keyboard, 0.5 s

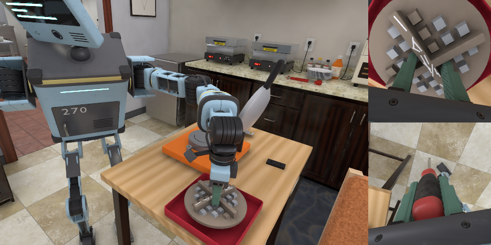R -515 245 527, 1 100 -1, -99 1 12, 29. L 114 455 493, 0 100 -1, 17 1 98, 37. Base. Camera 520, 2 42 91, 100 -5 0

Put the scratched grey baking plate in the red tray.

R> x29 L> a1 f15 w1 x10
